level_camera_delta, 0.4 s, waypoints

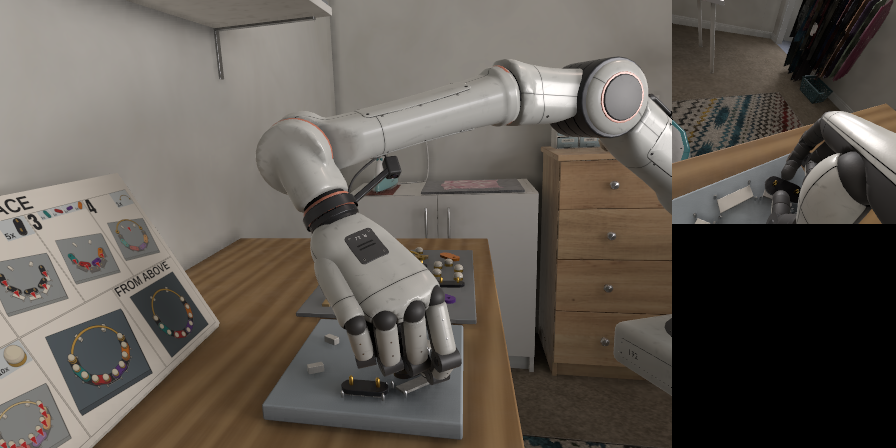R 75 292 514, 18 97 14, 43 5 -90, 8, tips 24 45 155, 25 85 157, 9 64 89, -14 60 80, -31 60 72. Base. Camera 334, -1 22 98, 100 6 0

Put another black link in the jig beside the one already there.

R500502501499500500492t501508497i501493497m500500500r500500500l501499501 B500501500
